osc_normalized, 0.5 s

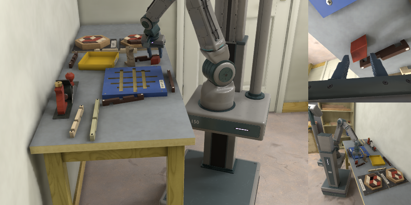R -150 -366 46, -43 -5 -90, 10 -99 1, 45. Base. Camera 1485 251 648, -83 -32 -45, -35 94 -2

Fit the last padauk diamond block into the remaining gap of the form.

[-0.002, -0.001, -0.013, 0.000, 0.000, 0.000, 0.44, 0.000, 0.000, 0.000]
